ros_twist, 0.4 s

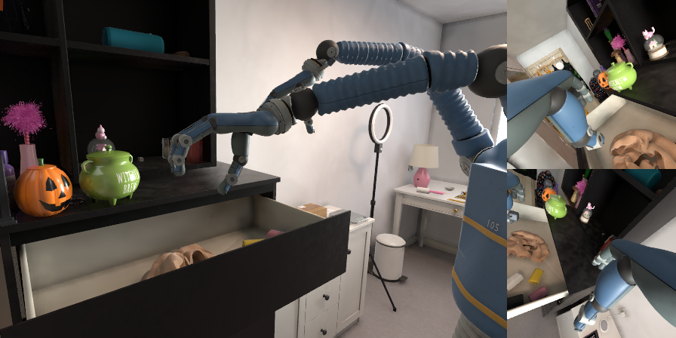R 819 -170 1445, -1 0 -100, 100 0 -1, 154, tips 26 -17 196, 37 167 199, 7 168 200, -22 168 194. L 1023 280 1349, 42 20 -88, -80 -38 -47, 100, tips 27 -12 198, 37 -138 199, 7 -138 199, -22 -138 194. Camera 827 985 1510, 10 -98 -19, -99 -10 2

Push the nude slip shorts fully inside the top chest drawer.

right_twist: {linear: {x: 0.003, y: 0.002, z: -0.001}, angular: {x: 0.00, y: 0.00, z: 0.00}}
right_gripper: {position: 0.154}
right_thumb: {thumb_x: 0.000, thumb_y: 0.000, thumb_z: 0.000}
right_index: {index_x: 0.000, index_y: 0.000, index_z: 0.000}
right_middle: {middle_x: 0.000, middle_y: 0.000, middle_z: 0.000}
right_ring: {ring_x: 0.000, ring_y: 0.000, ring_z: 0.000}
left_twist: {linear: {x: 0.000, y: 0.000, z: 0.003}, angular: {x: 0.00, y: 0.00, z: 0.00}}
left_gripper: {position: 0.100}
left_thumb: {thumb_x: 0.000, thumb_y: 0.000, thumb_z: 0.000}
left_index: {index_x: 0.000, index_y: 0.000, index_z: 0.000}
left_middle: {middle_x: 0.000, middle_y: 0.000, middle_z: 0.000}
left_ring: {ring_x: 0.000, ring_y: 0.000, ring_z: 0.000}
